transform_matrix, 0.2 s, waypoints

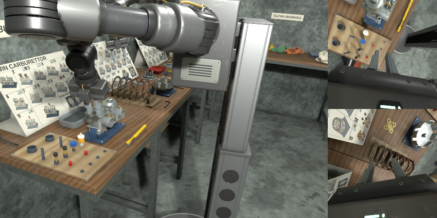R 498 -455 1063, -15 -14 -98, -86 -47 20, 48. L 378 203 1049, 0 -34 -94, -100 0 0, 20. Base. Camera 39 986 1428, 12 -91 -40, -99 -16 6
right matrix: 0.486 -0.861 -0.151 0.498 -0.872 -0.467 -0.144 -0.455 0.054 0.202 -0.978 1.063; gripper: 0.048
left matrix: 0.000 -1.000 0.004 0.378 -0.942 -0.001 -0.337 0.203 0.337 -0.004 -0.942 1.049; gripper: 0.020
base: 0.000 0.000 0.000

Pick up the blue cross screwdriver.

right matrix: 0.494 -0.855 -0.157 0.500 -0.868 -0.474 -0.150 -0.452 0.054 0.210 -0.976 1.064
left matrix: 0.000 -1.000 0.003 0.378 -0.941 -0.001 -0.339 0.204 0.339 -0.003 -0.941 1.048
base: 0.010 0.000 0.081
